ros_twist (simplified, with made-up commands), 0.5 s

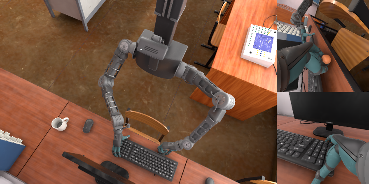R 659 52 14, 7 50 -86, 100 2 9, 96, tips 16 -34 108, 21 122 113, 4 130 109, -12 131 104. L 571 328 20, 55 2 -83, -3 100 0, 26, tips 15 -28 124, 24 -69 125, 6 -68 125, -10 -40 63. Camera 805 172 1388, -39 -15 -91, -44 90 4

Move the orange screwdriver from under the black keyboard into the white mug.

right_twist: {linear: {x: -0.001, y: -0.019, z: 0.000}, angular: {x: 0.00, y: 0.00, z: 0.00}}
right_gripper: {position: 0.096}
right_thumb: {thumb_x: 0.000, thumb_y: -0.002, thumb_z: -0.002}
right_index: {index_x: 0.000, index_y: 0.000, index_z: 0.000}
right_middle: {middle_x: 0.000, middle_y: 0.000, middle_z: 0.000}
right_ring: {ring_x: 0.000, ring_y: -0.002, ring_z: 0.002}
left_twist: {linear: {x: -0.018, y: -0.001, z: 0.001}, angular: {x: 0.00, y: 0.00, z: 0.00}}
left_gripper: {position: 0.011}
left_thumb: {thumb_x: 0.001, thumb_y: -0.005, thumb_z: -0.003}
left_index: {index_x: 0.000, index_y: 0.006, index_z: -0.002}
left_middle: {middle_x: 0.000, middle_y: 0.006, middle_z: -0.003}
left_ring: {ring_x: 0.000, ring_y: -0.002, ring_z: -0.009}
